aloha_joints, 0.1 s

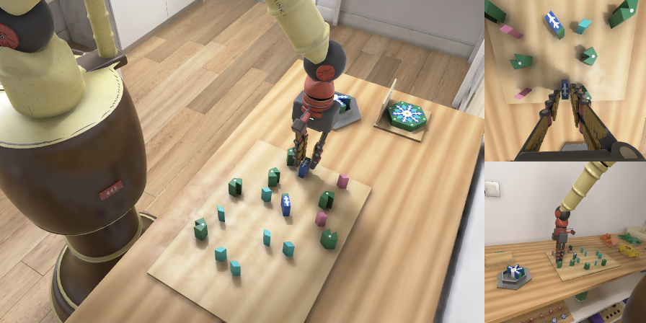R joints -39 30 31 85 0 34 -64, 496 383 53, 0 0 -100, -97 -24 0, 23. Torso joints 251. Camera 855 -209 773, -47 48 -74, 71 70 1
[-0.687, 0.521, 0.536, 1.477, 0.002, 0.600, -1.124, 0.18, 0.251]

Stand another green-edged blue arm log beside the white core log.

[-0.687, 0.521, 0.536, 1.477, 0.002, 0.600, -1.125, 0.00, 0.251]
